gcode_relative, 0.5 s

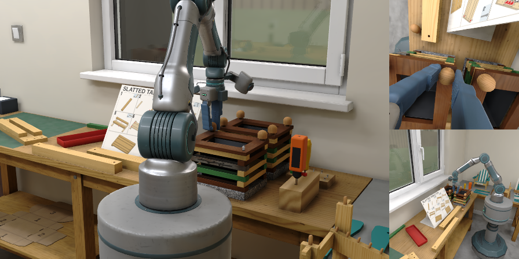R 579 -24 183, 0 -1 -100, 89 -46 0, 29. Base. Camera -1130 -325 647, 94 21 -27, 22 -98 0

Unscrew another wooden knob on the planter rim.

G91 G1 X-2.1 Y15.2 Z1.2 A0.1 B-0.5 C62.3 S17.5
